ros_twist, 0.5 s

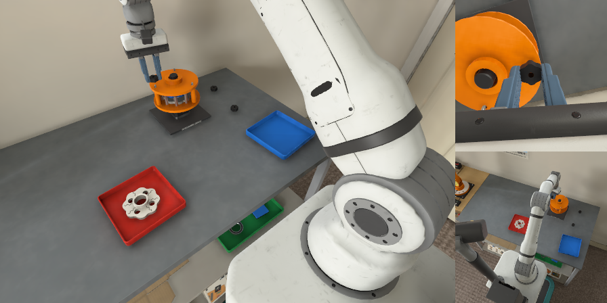R 705 51 171, 0 0 -100, 18 98 0, 23. Base. Camera 44 282 541, 55 -43 -72, -61 -80 0

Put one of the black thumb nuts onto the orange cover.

twist: {linear: {x: 0.000, y: 0.000, z: -0.010}, angular: {x: 0.00, y: 0.01, z: 0.01}}
gripper: {position: 0.015}
cmd_vel: {linear: {x: 0.000, y: 0.000}, angular: {z: 0.000}}
